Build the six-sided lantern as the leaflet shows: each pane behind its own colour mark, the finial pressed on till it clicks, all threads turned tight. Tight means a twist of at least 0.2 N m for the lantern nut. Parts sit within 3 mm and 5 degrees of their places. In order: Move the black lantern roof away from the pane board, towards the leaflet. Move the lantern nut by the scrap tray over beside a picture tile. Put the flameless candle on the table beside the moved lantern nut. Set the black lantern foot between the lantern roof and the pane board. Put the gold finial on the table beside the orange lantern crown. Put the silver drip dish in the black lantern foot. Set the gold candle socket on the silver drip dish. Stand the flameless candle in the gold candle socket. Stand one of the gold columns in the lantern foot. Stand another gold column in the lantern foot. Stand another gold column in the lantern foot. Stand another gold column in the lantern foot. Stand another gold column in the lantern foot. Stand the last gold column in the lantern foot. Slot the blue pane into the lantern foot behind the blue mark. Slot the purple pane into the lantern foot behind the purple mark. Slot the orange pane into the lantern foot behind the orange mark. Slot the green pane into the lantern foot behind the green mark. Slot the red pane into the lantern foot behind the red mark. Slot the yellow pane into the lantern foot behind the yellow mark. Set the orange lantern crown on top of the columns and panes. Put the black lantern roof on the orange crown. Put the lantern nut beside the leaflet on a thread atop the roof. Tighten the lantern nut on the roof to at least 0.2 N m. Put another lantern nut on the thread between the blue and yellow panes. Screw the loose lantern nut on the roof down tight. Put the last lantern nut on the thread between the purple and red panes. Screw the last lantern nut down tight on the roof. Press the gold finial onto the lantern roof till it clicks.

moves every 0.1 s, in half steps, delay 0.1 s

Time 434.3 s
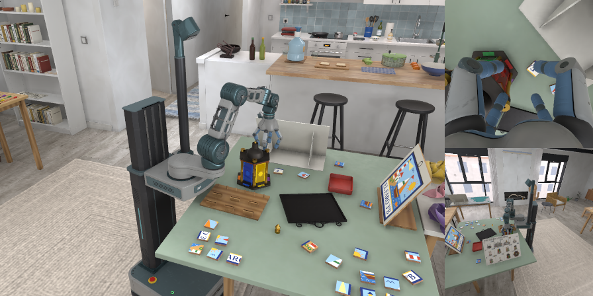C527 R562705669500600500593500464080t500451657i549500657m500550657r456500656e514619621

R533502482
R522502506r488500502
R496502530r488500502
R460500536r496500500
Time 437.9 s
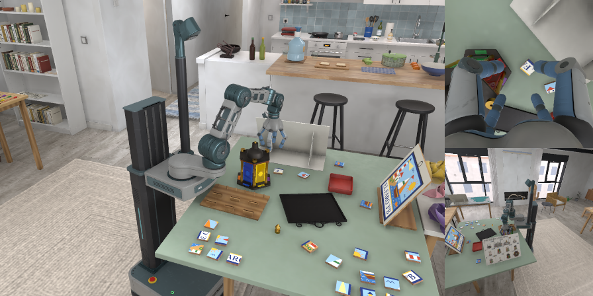C527 R563706672500600500593500464080t500451657i549500657m500550657r448500658e513619622

R492500473
R523500483r502500500
R539500488r499500500
R544502476r495500500
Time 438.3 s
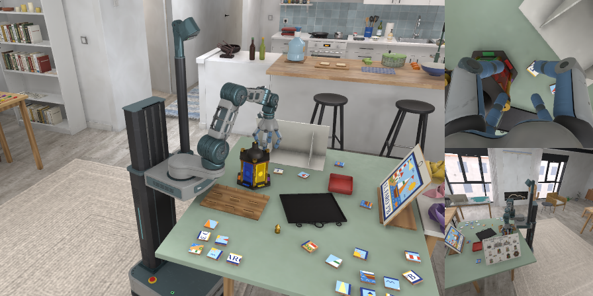C527 R562705669500600500593500464080t500451657i549500657m500550657r456500657e513619621

R533502482r492500501
R523502508r489500502
R499502530r488500502
R462502535r495500501
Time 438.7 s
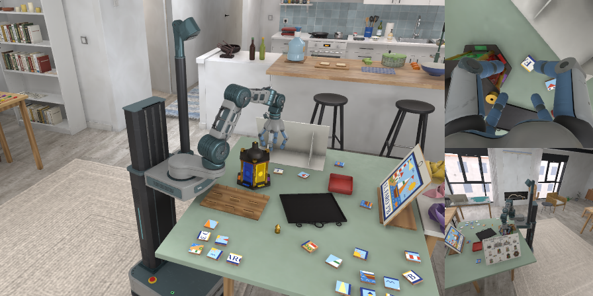C527 R568706668500600500593500464080t500451657i549500657m500550657r451500658e517621623

R449498524r501500500
hold
R495500503
hold
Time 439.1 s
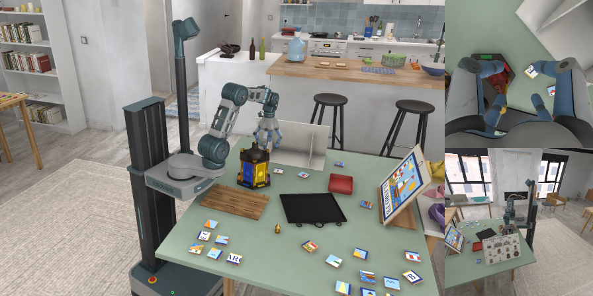C527 R561706673500600500593500464080t500451657i549500657m500550657r449500658e513619623

hold
hold
R495500482
R492500468
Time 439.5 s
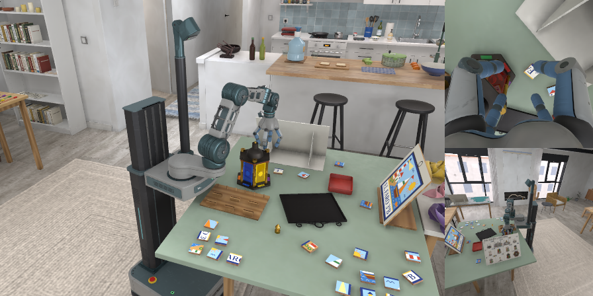C527 R561706672500600500593500464080t500451657i549500657m500550657r450500658e513619622

R508498473
R530498488
R543500483
R539502476r493500501
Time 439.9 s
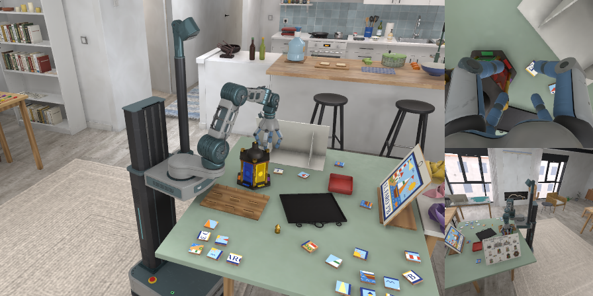C527 R564705669500600500593500464080t500451657i549500657m500550657r456500657e514619621

R527502492r491500501
R513502520r489500501
R478502535
R449500528r499500500
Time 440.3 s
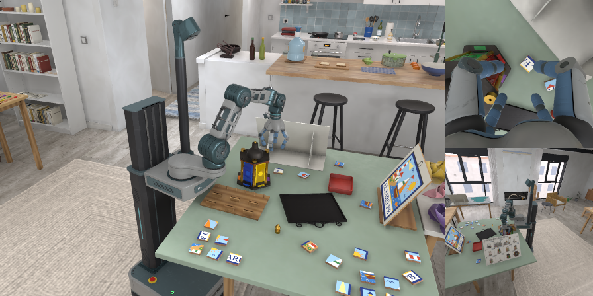C527 R568706669500600500593500464080t500451657i549500657m500550657r449500658e516620623

R452498499r502500500
R475498475r503500500
R508500477
R530500488
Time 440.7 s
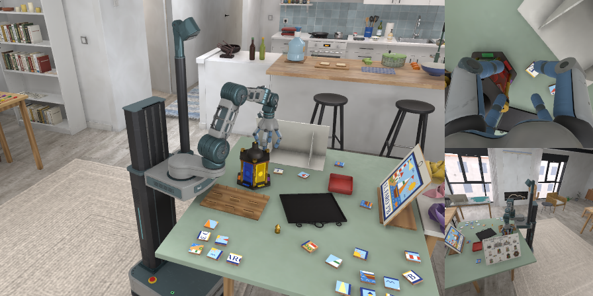C527 R560706669500600500593500464080t500451657i549500657m500550657r453500657e512618620

R540500482
R538502474r493500501
R528502493r491500501
R515502519r489500501
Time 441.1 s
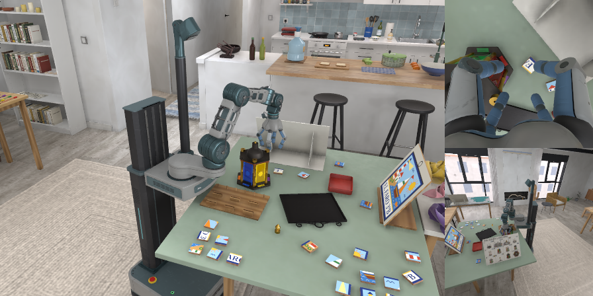C527 R567705666500600500593500464080t500451657i549500657m500550657r457500656e516620621

R480502534r492500501
R449500528r499500500e477494499
R452498499r502500500
R474498473
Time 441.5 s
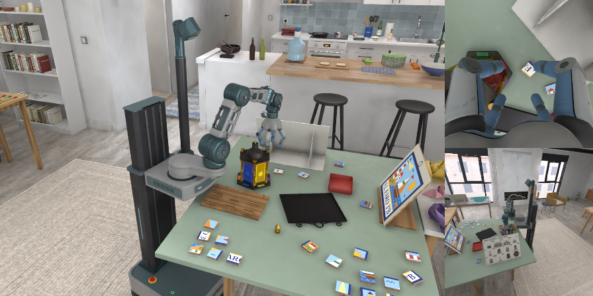C527 R562706672500600500593500464080t500451657i549500657m500550657r448500658e513619622

R508500477r502500500
R531500490
R543500483
R539504476r494500501
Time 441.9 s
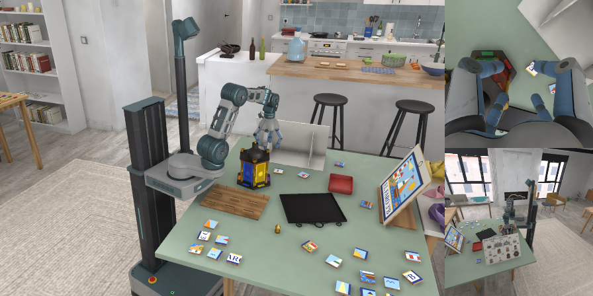C527 R564705669500600500593500464080t500451657i549500657m500550657r456500656e514619621

R528502493r491500501
R513502520r489500502
R480502534r492500501
R449500528r499500500
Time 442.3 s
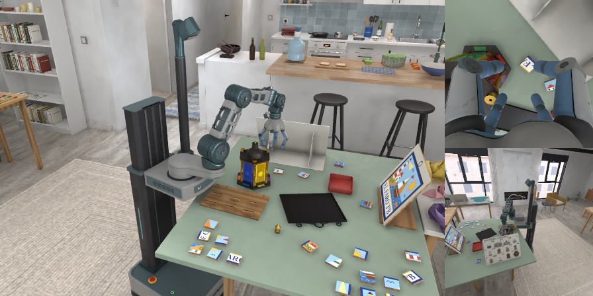C527 R568706670500600500593500464080t500451657i549500657m500550657r449500658e516621623

R451498498r502500499
R477498474r503500500
R510500476r502500500
R530500488
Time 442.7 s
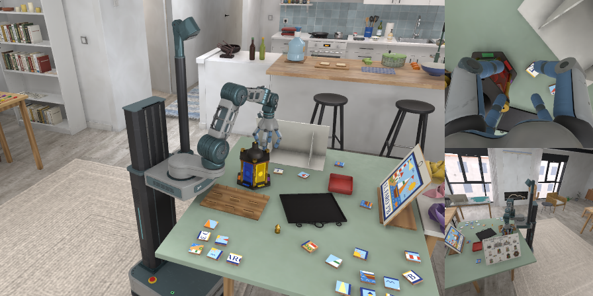C527 R560706669501600500593500464080t500451657i549500657m500550657r450500657e512618620

R541500484
R539502476r493500501
R528502493r491500501
R513502520r489500501
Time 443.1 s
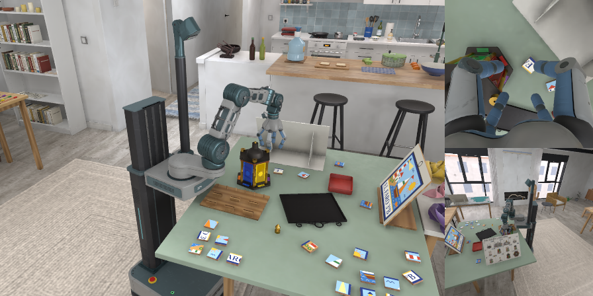C527 R567705667500600500593500464080t500451657i549500657m500550657r456500657e516620621

R480502534r492500501
R449500528r499500500
R452498499r502500500
R475498475r503500500
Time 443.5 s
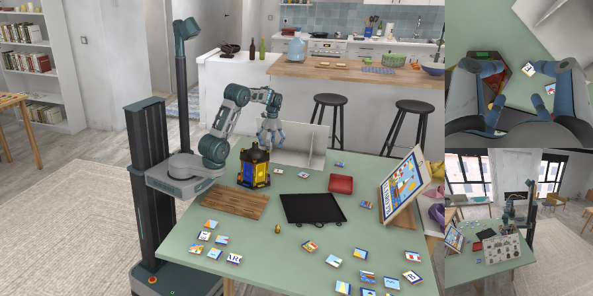C527 R562706672500600500593500464080t500451657i549500657m500550657r448500658e513619622

R510500476
R530500488
R540500482
R538502474r493500501
